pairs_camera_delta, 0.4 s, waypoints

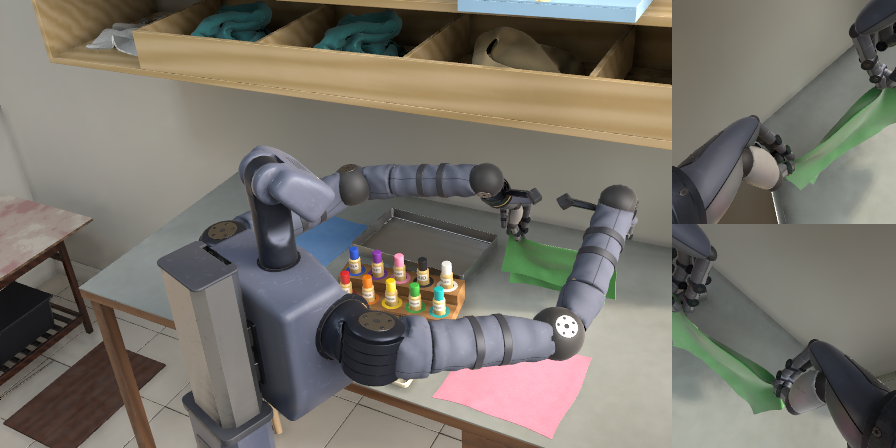R 588 60 1671, 7 82 57, 38 -55 74, 0, tips 16 37 122, 22 44 123, 6 43 124, -10 43 56, -22 42 51. L 426 23 1762, 17 84 52, -62 50 -61, 0, tips 16 -36 123, 22 -48 125, 4 -51 122, -12 -47 122, -27 -49 110. Base. Camera 1128, -10 -85 -52

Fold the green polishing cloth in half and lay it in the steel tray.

R: position x=+0 y=+0 z=+0 thumb thumb_x=+3 thumb_y=+30 thumb_z=-15 index index_x=-6 index_y=-14 index_z=-8 middle middle_x=-2 middle_y=-14 middle_z=-10 ring ring_x=+0 ring_y=-1 ring_z=+0 little little_x=+1 little_y=-1 little_z=+1 | L: position x=+0 y=+0 z=+0 thumb thumb_x=+4 thumb_y=-32 thumb_z=-16 index index_x=-4 index_y=+22 index_z=-12 middle middle_x=+0 middle_y=+5 middle_z=-2 ring ring_x=+0 ring_y=+0 ring_z=+0 little little_x=+0 little_y=+0 little_z=+0 | base forward=+0 left=+0 turn_left=+0.0
